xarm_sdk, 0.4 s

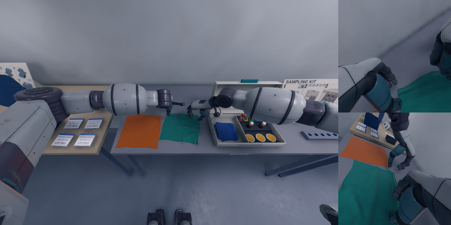R 599 -176 70, 0 0 -100, 57 82 0, 36, tips 22 31 153, 30 86 154, 6 88 154. L 655 5 72, 1 0 -100, -100 1 -1, 40, tips 22 -29 153, 30 -89 154, 6 -90 154. Base. Head 0 50. Camera 135 -1 671, 64 0 -77, 0 -100 0
right.set_servo_cartesian([598.7, -176.4, 69.6, -179.9, -0.1, 145.4])
right.set_gripper_position(258)
right.move_thumb(21.6, 30.6, 152.5)
right.move_index(29.9, 86.2, 154.1)
right.move_middle(5.7, 87.9, 154.0)
left.set_servo_cartesian([655.1, 4.9, 71.9, -179.5, 0.0, -90.5])
left.set_gripper_position(288)
left.move_thumb(22.0, -28.9, 152.7)
left.move_index(29.6, -89.0, 154.5)
left.move_middle(5.7, -90.4, 154.3)
base.move(0.0, 0.0, 0.0)
head.move(0.0, 50.0)

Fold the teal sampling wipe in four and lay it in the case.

right.set_servo_cartesian([565.9, -171.3, 71.2, -180.3, 0.2, 129.5])
right.set_gripper_position(293)
right.move_thumb(20.9, 27.4, 152.7)
right.move_index(29.9, 89.0, 154.4)
right.move_middle(5.7, 89.0, 155.3)
left.set_servo_cartesian([606.2, 13.2, 73.4, -179.7, -0.1, -93.3])
left.set_gripper_position(294)
left.move_thumb(20.9, -27.1, 153.0)
left.move_index(29.6, -88.7, 154.5)
left.move_middle(5.7, -89.1, 154.3)
base.move(0.1, 0.1, 0.0)
head.move(-0.1, 50.0)
